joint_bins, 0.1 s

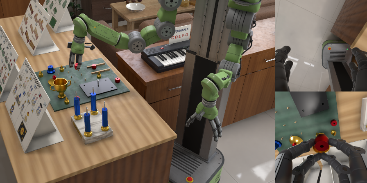R joints 41 3 47 71 129 137 35, 460 -523 969, 18 -14 -97, 61 79 0, 24, tips 18 -18 146, 18 21 146, -18 5 146, -18 -5 146. L joints 10 -35 63 86 118 150 -162, 384 251 908, 0 0 -100, 0 -100 0, 126, tips 18 74 147, 18 -74 147, -18 -74 147, -18 74 147. Torso joints 754. Base. Camera 1532 731 1956, -65 -49 -58, -63 78 4

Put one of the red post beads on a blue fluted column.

118 130 130 126 124 132 129 17 128 128 128 128 128 128 128 128 128 128 128 128 128 128 128 128 128 128 128 255 128 128 128 128 128 128 128 128 128 128 128 128 128 128 128 128
